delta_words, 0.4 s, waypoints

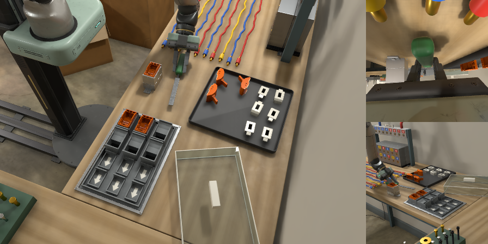R 2 788 785, -14 65 -75, 98 0 -18, 25. Base. Camera 814, 1 82 57, 100 -2 0

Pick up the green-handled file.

R left 4 up 53 near 9 tipnear 1 cw 16 tipright 2 close 6
